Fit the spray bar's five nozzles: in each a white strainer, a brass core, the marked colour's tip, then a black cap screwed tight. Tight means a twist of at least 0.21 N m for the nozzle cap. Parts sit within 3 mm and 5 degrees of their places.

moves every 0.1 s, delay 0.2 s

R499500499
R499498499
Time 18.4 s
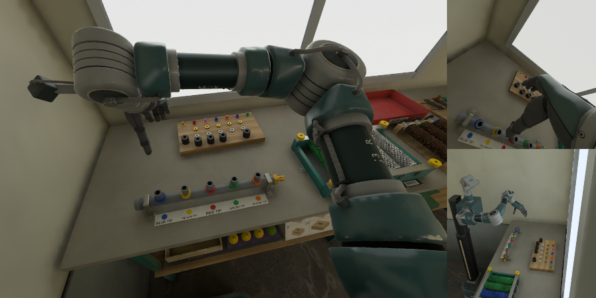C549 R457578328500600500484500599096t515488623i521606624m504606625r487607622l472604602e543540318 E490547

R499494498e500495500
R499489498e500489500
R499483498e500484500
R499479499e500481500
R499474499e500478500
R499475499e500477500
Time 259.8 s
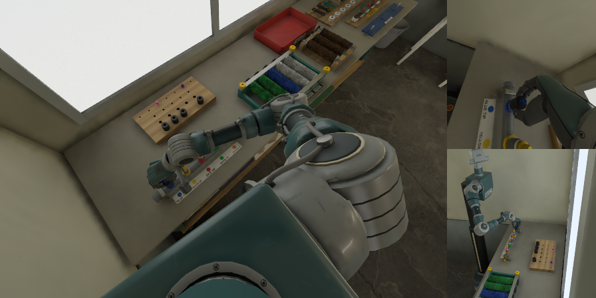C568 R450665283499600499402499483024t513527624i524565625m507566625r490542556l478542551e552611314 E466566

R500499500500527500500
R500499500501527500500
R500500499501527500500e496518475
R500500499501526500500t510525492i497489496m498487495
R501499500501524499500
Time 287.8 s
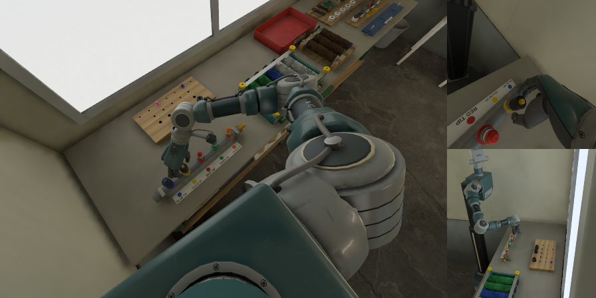C568 R464663296499600500480500402044t515517624i524576626m506576625r490540566l478539559e545597326 E466566

R500500498500446499500
R500500499501446499500e452492500
R500499499501446499500
R500499498501446499500e459488498
R499500498501447499500e461478501
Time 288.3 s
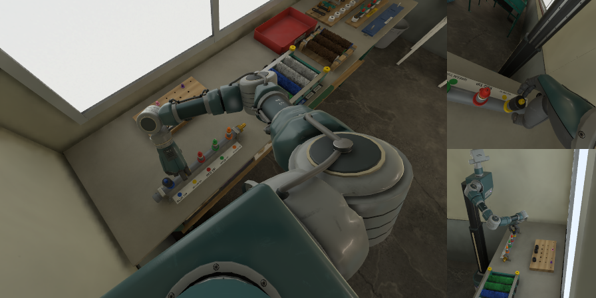C568 R464663296500600499570500429044t515517624i524576626m507576625r490540566l478539559e521595327 E466566

R499499498501447500500e459468503
R499499498501447500500e461463502
R500500498500453499500e469470499
R501499499500462499500
R501499499500474500500
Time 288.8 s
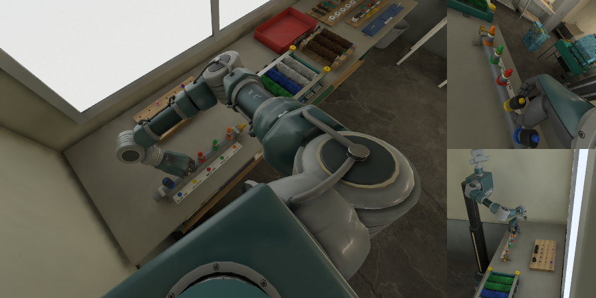C568 R465663297500600500600500509044t515517624i524576626m507576625r490540566l478539559e501580327 E466566

R500500499500488500500
hold
R499500498
hold
hold
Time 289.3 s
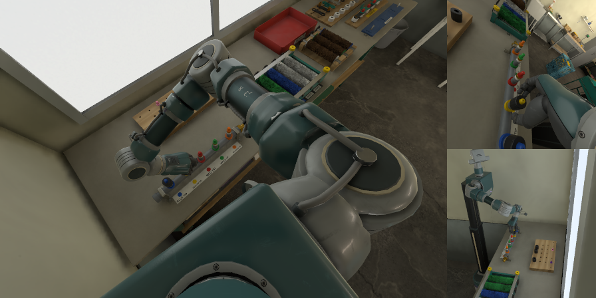C568 R465663297500600500592500539044t515517624i524576626m507576625r490540566l478539559e499578327 E466566

Rt500503500i499496500m500497500
Rt500505500i499494500m500495500
R500500499
Rt500504500i500494500m500495500
Rt500504500i500494500m500495500
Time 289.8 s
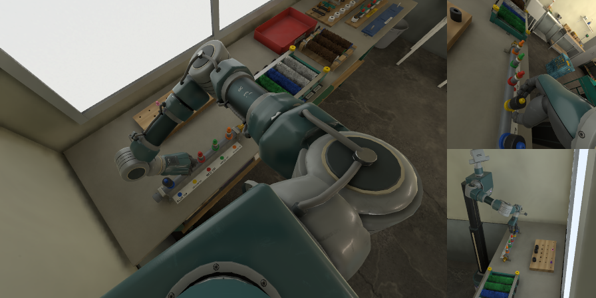C568 R465663297501600500592500538036t515521624i523571626m507572625r490540566l478539559e499578327 E466566

Ri500499500m500495500
Rt500504500m500495500
Rt500504500m500501500
Rt500504500
Rt500504500
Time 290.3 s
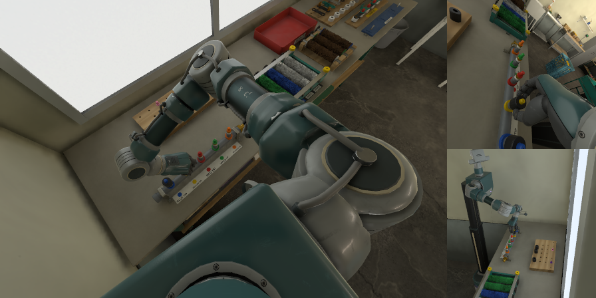C568 R465663297501600500592500538028t515526624i523570626m507569626r490540566l478539559e499578327 E466566

Rt500502499i500497499m500497499
Rt501506498i500494498m499494498r500500498l501500499
Rt501511497i499491498m499491498r500500497l501500497
Rt501513497
R500499499501502500500m500493498r500500497
R500499498500515500500r500500497l501501498
R500500498500530500500l501501498
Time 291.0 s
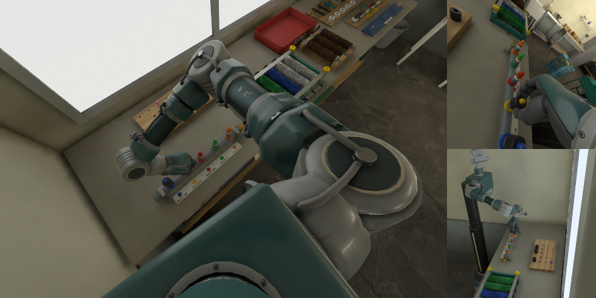C568 R465663297501600500592500538025t515528624i524568625m506567625r490540563l479539557e499578327 E466566

R500500499500542500500r500500497l500501498
R500500499500549500500e521510505
R500500498500553500500r500501497l500500498
R500500498500553500500
R500499498500553500500r500501498l500501498e536508508
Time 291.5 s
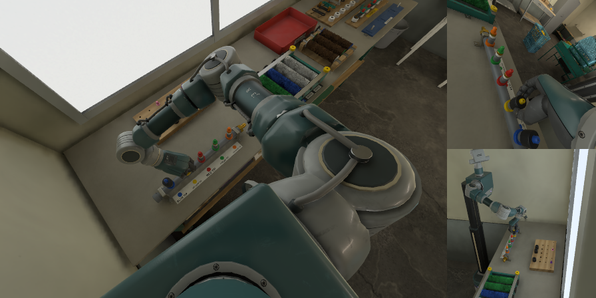C568 R465664297501600500593500463025t515528624i524568625m506567625r490540559l479540554e509584329 E466566

R500499498500553500500
R499500498500553501500t501513496r499501499
R499499498500553501500e547503504
R499499498500553501500
R499499498499552501500m500495498r500501499l500501499
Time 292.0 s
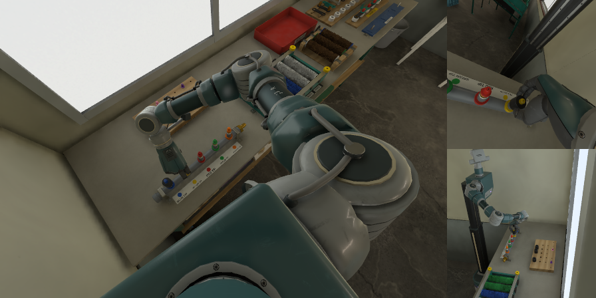C568 R464664296500600500521500402025t515527624i524568625m506567625r490541557l478541552e530587331 E466566

R499499498499548501500e544499498
R499499498500543500500
R499499498500539500500
R499499498500535501500
R498499498500532501500
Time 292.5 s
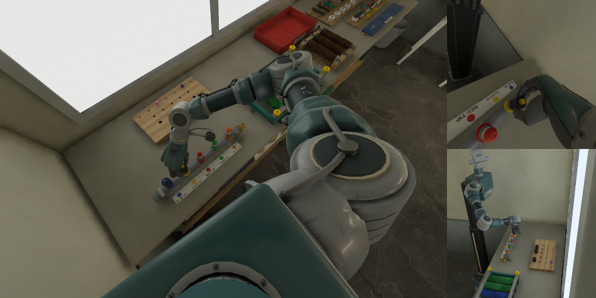C568 R464664296501600500446500416025t515527624i524567625m506566625r490542556l478542551e551586330 E466566

R498499498500531501500
R498499498500530500500
R499499498500530500500
R499499498501530500500
R499499498501530500500
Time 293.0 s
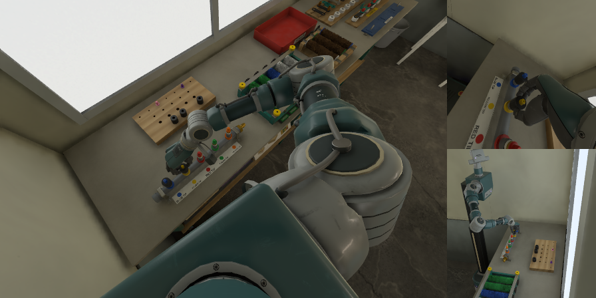C568 R464664296500600499408500460025t514527624i524567625m506566625r490542556l478542551e561589326 E466566

R499499498501532500500
R499499498501535500500t504515497i499495499r500501500
R498499498501539500500
R498500498501542500500
R499500498501546500500e488538467
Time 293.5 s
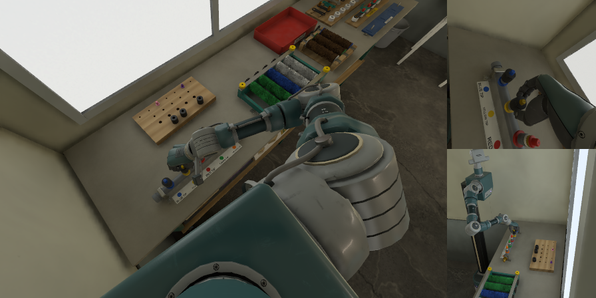C568 R464664296500600499402500518025t513527624i523567625m506567625r490543556l478542551e567604314 E466566

R499500498501550500500
R498500498501553500500
R499500498501552499500e463538460
R499500498501544499500
R499500498501534499500
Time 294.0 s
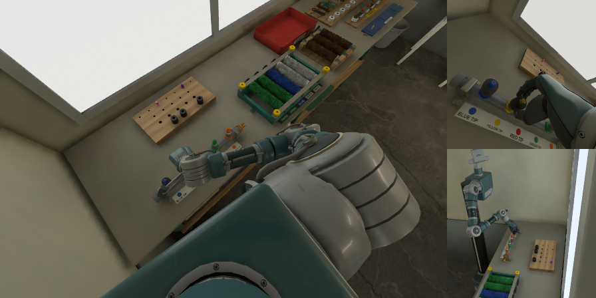C568 R463664296499600499452500588025t513528624i523567625m506567625r490543556l478542551e555625295 E466566

R500500498501520499500
hold
Rt505514496
hold
Rt503510498i499495499m500495499
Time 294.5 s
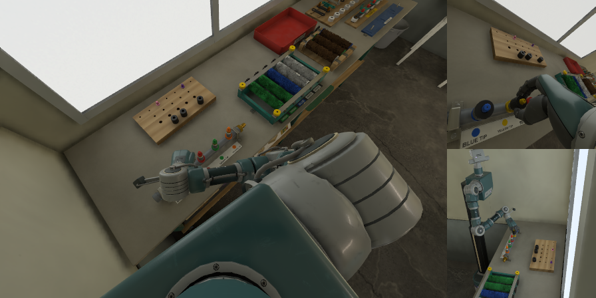C568 R464664296499600500491500600025t514528624i523568626m506567625r490543556l478542551e548630287 E466566

Rt500503500i500498500m500498500
R499500499500499500500t499499500i500501500m500501500
Rt499499500
Rt500498500i500502500m500502500
Rt500498500i500502500m500503500
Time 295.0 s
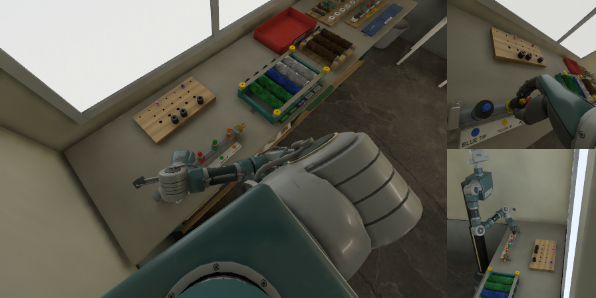C568 R464664296499600500490500599028t514526625i524569626m506569625r490543556l478542551e548630287 E466566

R500500498500497499500t500493500i500505500m500506500r500499501l500499501
R500500498500484499500t501491500i500507500m500508500r500500503l501498504
R500500499500470500500t501493500m500505500r500499504l500499503e526482527
R500499500500458500500r500499503l501498505
R500499500500450500500r500497504l500500503
R500499499500446500500r500498504l500500503e534455543
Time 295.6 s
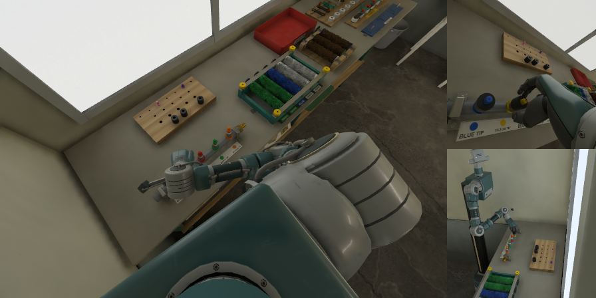C568 R464664296500600500453500588045t515517625i524577626m506577625r490542560l478540555e556623297 E466566

R500499499500446500500r500498503l500500502
R499499499499447500500r500500502
R499499498499448500500r500500502
R499498499499451501500l500500501
R499498500499455501500
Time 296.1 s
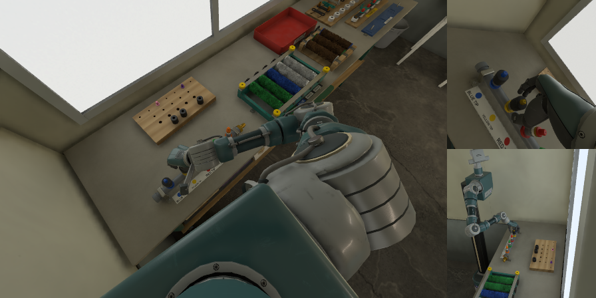C568 R464664296501600501402501520045t515517625i524577626m506577625r490539564l478540558e566601317 E466566

R499498500499459501500r500501501e478462530
R498499499499462500500l501499501e472465527
R499499500500462500500
R499499500500461500500
R499500498500457500500
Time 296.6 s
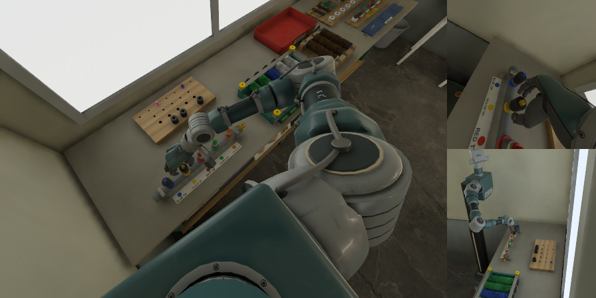C568 R464664296500600500416500445045t515517625i524577626m506577625r490540566l479539559e555584331 E466566

R499500497500452500500
R499499498500448500500
R499499498500446499500e452502502
R500500498500446499500
R500500498500446499500e450497497
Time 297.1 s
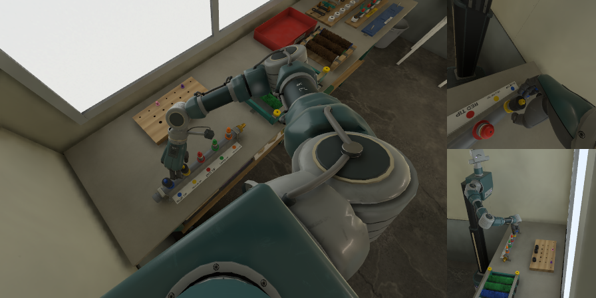C568 R464664296500600500497500400045t515517625i524577626m506577625r490540566l479539560e535584333 E466566

R500500498501446500500
R500500498501445500500
R500500499501445500500e457493491
R500500499501446500500
R500500499502446500500e466489491
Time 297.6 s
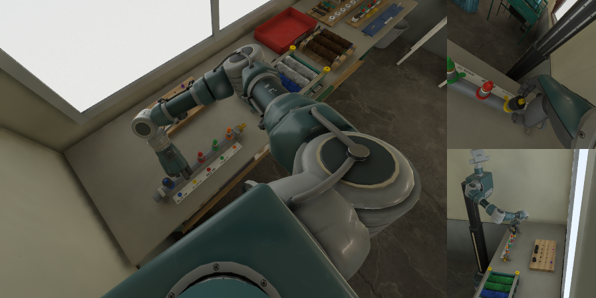C568 R465664296500600499582500443045t515517625i524577626m506577625r490540566l479539560e512582330 E466566

R500500498502447500500
R499499499501453500500
R500500499500461499500
R500500499500475499500
R500500498501490500500
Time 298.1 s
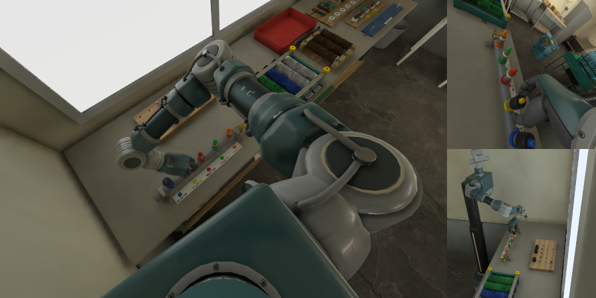C568 R465664297500600500598500522045t515517625i524577626m506577625r490540566l479539560e499577327 E466566

Re497496500
R500499498500500500500
hold
Rt500501500i500498500m500499500
R500500499t500506500i500494500m500495500
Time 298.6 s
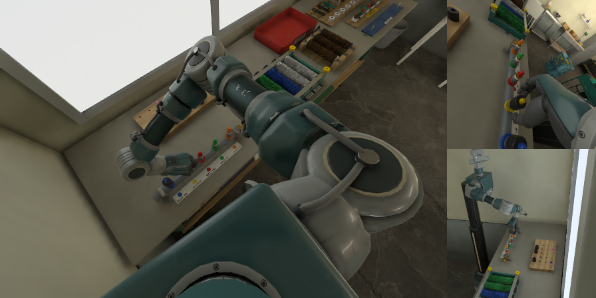C568 R465664297501600500593500537045t515517625i524577626m506577625r490540566l479539560e497575327 E466566

hold
Rt500505500i500493500m500495500
Rt500505500i500493500m500495500
Rt500505500i500493500m500495500
Rt500505500i500498500m500495500
